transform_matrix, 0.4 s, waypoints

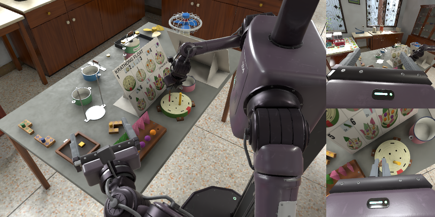R 393 -397 184, 29 -31 -90, -74 -67 0, 7. L 457 258 591, 57 -82 -7, -82 -58 0, 110. Base. Camera 246 594 1041, 13 -69 -71, -98 -19 0
right matrix: 0.605 -0.742 0.288 0.393 -0.672 -0.670 -0.314 -0.397 0.426 -0.003 -0.905 0.184; gripper: 0.007
left matrix: 0.043 -0.818 0.573 0.457 -0.056 -0.575 -0.816 0.258 0.998 0.003 -0.070 0.591; gripper: 0.110
base: 0.000 0.000 0.000

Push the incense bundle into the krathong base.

right matrix: 0.555 -0.790 0.262 0.382 -0.713 -0.613 -0.340 -0.450 0.429 0.002 -0.903 0.175; gripper: 0.000
left matrix: 0.042 -0.818 0.574 0.457 -0.056 -0.575 -0.816 0.257 0.998 0.003 -0.070 0.591
